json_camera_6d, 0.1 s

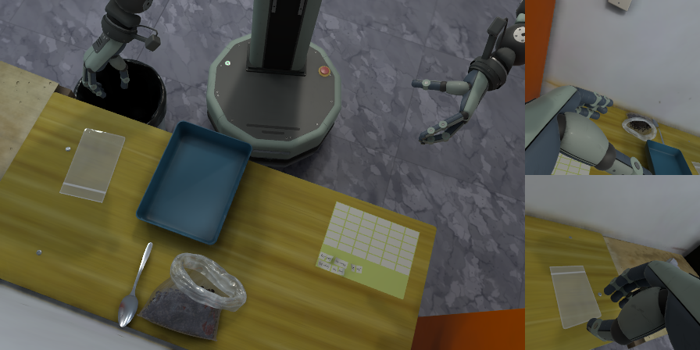R -309 -180 919, 3 59 81, -89 38 -24, 34, tips 13 17 105, 18 62 105, 3 63 105, -10 63 102. L 278 -115 780, -97 12 23, -6 -97 25, 81, tips 13 10 103, 18 -89 104, 3 -89 105, -11 -90 102. Camera 1715, 7 -33 -94
{"right": {"position": [-0.309, -0.180, 0.919], "rotation": [0.448, 0.711, -0.541, -0.893, 0.380, -0.241], "gripper": 0.034, "thumb": [0.013, 0.017, 0.105], "index": [0.018, 0.062, 0.105], "middle": [0.003, 0.063, 0.105], "ring": [-0.010, 0.063, 0.102]}, "left": {"position": [0.278, -0.115, 0.780], "rotation": [-0.253, -0.232, -0.939, -0.059, -0.965, 0.255], "gripper": 0.081, "thumb": [0.013, 0.010, 0.103], "index": [0.018, -0.089, 0.104], "middle": [0.003, -0.089, 0.105], "ring": [-0.011, -0.090, 0.102]}}

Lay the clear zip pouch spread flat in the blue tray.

{"right": {"position": [-0.315, -0.169, 0.931], "rotation": [0.577, 0.674, -0.462, -0.815, 0.517, -0.262], "gripper": 0.034, "thumb": [0.013, 0.016, 0.105], "index": [0.018, 0.062, 0.105], "middle": [0.003, 0.063, 0.105], "ring": [-0.010, 0.063, 0.102]}, "left": {"position": [0.278, -0.115, 0.780], "rotation": [-0.254, -0.233, -0.939, -0.060, -0.965, 0.256], "gripper": 0.081, "thumb": [0.013, 0.010, 0.103], "index": [0.018, -0.089, 0.104], "middle": [0.003, -0.089, 0.105], "ring": [-0.011, -0.090, 0.102]}}
